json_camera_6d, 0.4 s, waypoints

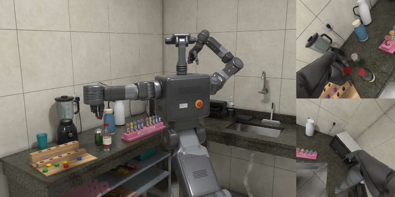R 340 -270 2063, 2 98 19, -40 -17 90, 96, tips 15 -12 123, 21 106 124, 4 106 125, -13 107 122, -28 104 102. L -309 118 1755, 1 98 19, 51 16 -84, 18, tips 15 -30 124, 24 -63 125, 6 -64 125, -11 -43 56, -22 -42 51. Base. Camera 681, -1 -98 -19
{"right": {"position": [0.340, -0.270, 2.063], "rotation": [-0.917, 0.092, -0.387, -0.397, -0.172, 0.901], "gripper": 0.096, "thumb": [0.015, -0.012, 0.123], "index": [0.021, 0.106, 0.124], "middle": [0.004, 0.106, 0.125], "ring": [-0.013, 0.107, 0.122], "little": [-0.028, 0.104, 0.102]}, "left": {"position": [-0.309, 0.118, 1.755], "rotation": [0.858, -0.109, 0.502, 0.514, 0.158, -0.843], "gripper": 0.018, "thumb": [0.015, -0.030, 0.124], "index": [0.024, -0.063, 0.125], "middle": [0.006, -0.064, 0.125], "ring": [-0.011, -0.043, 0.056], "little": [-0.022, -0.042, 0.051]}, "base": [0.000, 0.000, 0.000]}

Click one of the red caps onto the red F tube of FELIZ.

{"right": {"position": [0.340, -0.270, 2.064], "rotation": [-0.918, 0.091, -0.387, -0.397, -0.170, 0.902], "gripper": 0.096, "thumb": [0.015, -0.012, 0.123], "index": [0.021, 0.106, 0.124], "middle": [0.004, 0.106, 0.125], "ring": [-0.013, 0.107, 0.122], "little": [-0.028, 0.104, 0.102]}, "left": {"position": [-0.217, 0.107, 1.871], "rotation": [0.868, -0.105, 0.486, 0.497, 0.164, -0.852], "gripper": 0.003, "thumb": [0.016, -0.045, 0.119], "index": [0.023, -0.055, 0.123], "middle": [0.006, -0.056, 0.122], "ring": [-0.010, -0.043, 0.056], "little": [-0.021, -0.041, 0.051]}, "base": [0.000, 0.000, 0.000]}
